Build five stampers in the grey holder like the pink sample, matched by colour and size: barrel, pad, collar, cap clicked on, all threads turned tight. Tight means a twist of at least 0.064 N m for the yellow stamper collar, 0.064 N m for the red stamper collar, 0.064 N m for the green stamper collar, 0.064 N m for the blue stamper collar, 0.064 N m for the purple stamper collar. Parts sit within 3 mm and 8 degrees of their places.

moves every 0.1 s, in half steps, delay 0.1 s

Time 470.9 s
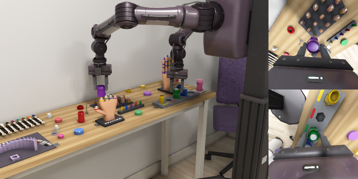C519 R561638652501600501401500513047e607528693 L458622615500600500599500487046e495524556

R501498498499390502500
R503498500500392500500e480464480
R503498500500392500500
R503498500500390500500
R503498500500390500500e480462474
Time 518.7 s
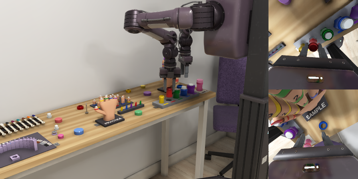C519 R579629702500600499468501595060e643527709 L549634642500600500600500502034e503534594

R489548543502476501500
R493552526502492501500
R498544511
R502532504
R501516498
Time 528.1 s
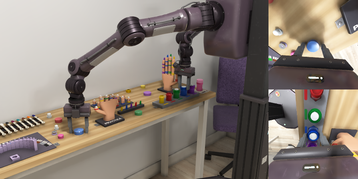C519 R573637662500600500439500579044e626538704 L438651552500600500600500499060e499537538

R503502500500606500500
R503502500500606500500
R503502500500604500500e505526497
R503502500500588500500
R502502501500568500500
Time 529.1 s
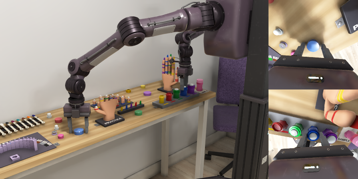C519 R573638662500600500553500585044e629545704 L438651552500600500600500499060e499538538

hold
hold
R503498500
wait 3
R503500500500500500510
R503500500500502500507
R502502501500500500500e490488499
R502502501500482500500e484476500
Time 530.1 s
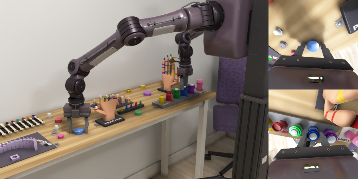C519 R573638662500600500553500585044e629544704 L438651552500600500600500499060e499537537

R502502501502458501500
R501500498502430501500e487480499
R501498498500410500500
R503498500500402500500
R503498500500400500500e486474498
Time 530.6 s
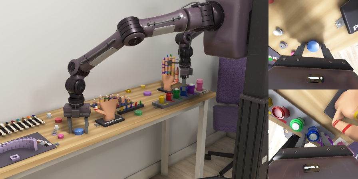C519 R573638662500600500497500600051e626538704 L438651552500600500600500499060e499537537

R503498500500400500500
R503498500500402500500
R503500500500402500500
R503500500500400500500
R503498500500400500500
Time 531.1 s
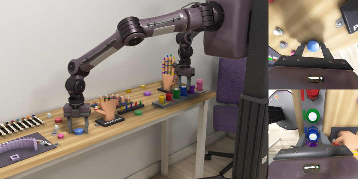C519 R573638662500600500412500548051e623532703 L438651552500600500600500499060e499538537

R503498500500402500500
R503498500500412500500
R503500500500428500488e487478494
R503498500500454500500
R501498498500482500500
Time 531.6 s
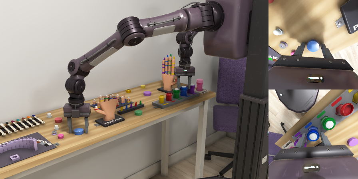C519 R573638662500600500402500479051e620526702 L438651552500600500600500499060e499537537

R503500500500514500500
R503500500499544502500
R503500500499576502500
R503500500500598500500e512528505
R503500500500604500500
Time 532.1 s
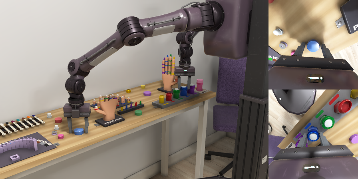C519 R573638662500600499402500518043e623531703 L438651552500600500600500499060e499537538

R503500500500606500500e507526501
R503500500500608500500
R503500500500608500500
R503500500500608500500
R503500500500608500500e508526499
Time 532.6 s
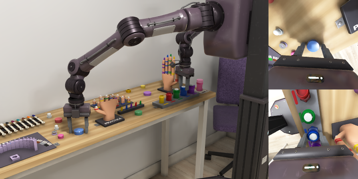C519 R573638662500600500474500596043e627539704 L438651552500600500600500499060e499537537

R503500500500606500500
R503500500500604500500e508522499
R503500500500594500500
R503500500500576500500
R503498500500544500500
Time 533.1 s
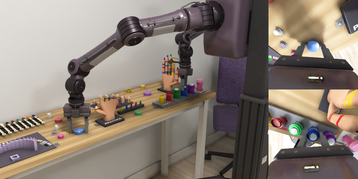C519 R573638662500600501560500580043e629545703 L438651552500600500600500499060e499537538

hold
R503500500500502500500
hold
hold
R503498500500502500510
R503498500500500500508
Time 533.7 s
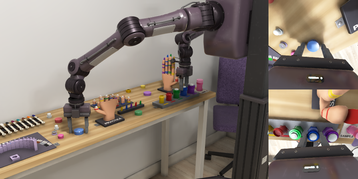C519 R573638662500600500565500576043e629546703 L438651552500600500600500499060e499537538

R503498500500480500500
R503498500500454500500e492486501
R503498500500426500500
R501498498500404500500e486474501
R503498497499396502500
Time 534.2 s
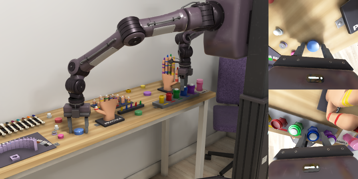C519 R573638662500600500518500598051e627542704 L438651552500600500600500499060e499537538

R503498500499394502500
R504500501500394500500e486474498
R503500500500394500500
R501498498500394500500
R501498498500394500500e483472495
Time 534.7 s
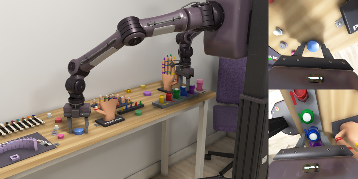C519 R573638662500600500426500567051e625535704 L438651552500600500600500499060e499537537

R503498500500394500500
R503498500500396500500e481466494
R503498500500408500500
R503498500500424500489
R503498500499450502500
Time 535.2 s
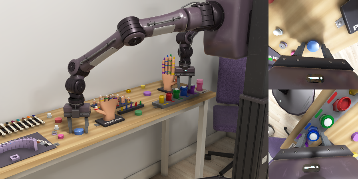C519 R573638662501600500401501490051e620527702 L438651552500600500600500499060e499537538

R503498500499480502500
R504500501502514501500
R504500501502544501500
R503500500500576500500
R503500500500598500495e509528502
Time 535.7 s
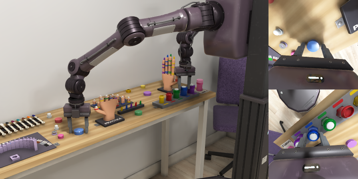C519 R573638662500600500400500498044e622530703 L438651552500600500600500499060e499537537

R503500500500606500500
R503500500500606500500e510526504
R503500500500608500500
R503500500500608500500
R503500500500606500500e510528501
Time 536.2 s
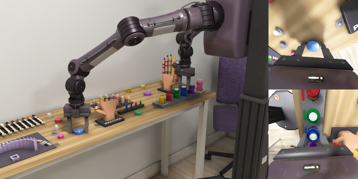C519 R573638662500600500454500589044e626538704 L438651552500600500600500499060e499537537

R503500500500606500500
R503500500500608500500e508524499
R504500501500606500500
R503500500500594500500
R503500500500576500500e501512498
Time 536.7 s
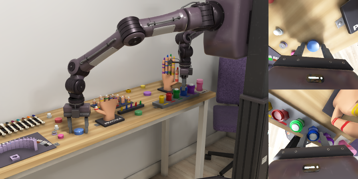C519 R573638662500600500548500588044e629544704 L438651552500600500600500499060e499537538

R503500500500544500500
hold
R503500500500502500500
hold
R504500498500500500510
R504500498500502500507
